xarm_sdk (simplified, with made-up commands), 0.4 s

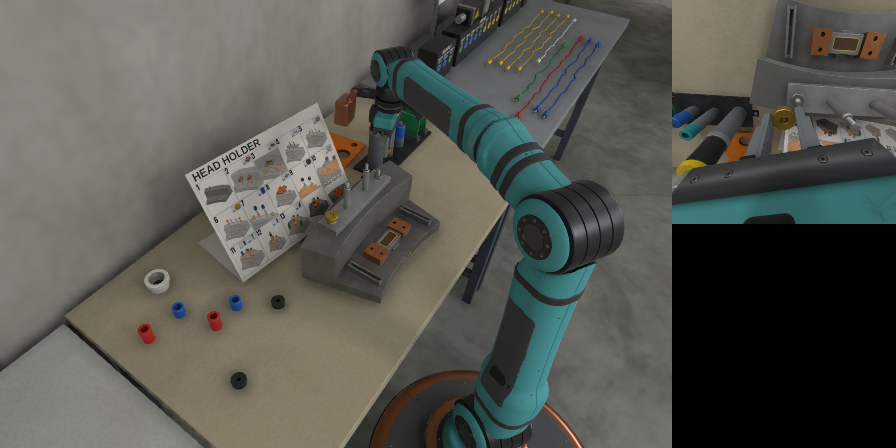R 668 24 214, 0 0 -100, -78 63 0, 30. Base. Camera -211 488 949, 65 -24 -72, -35 -94 1
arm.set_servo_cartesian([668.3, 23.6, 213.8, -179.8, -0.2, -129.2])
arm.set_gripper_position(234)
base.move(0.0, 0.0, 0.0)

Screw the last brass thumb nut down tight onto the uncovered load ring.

arm.set_servo_cartesian([654.0, 44.7, 189.7, -180.3, -0.1, -116.2])
arm.set_gripper_position(160)
base.move(0.1, 0.0, 0.0)
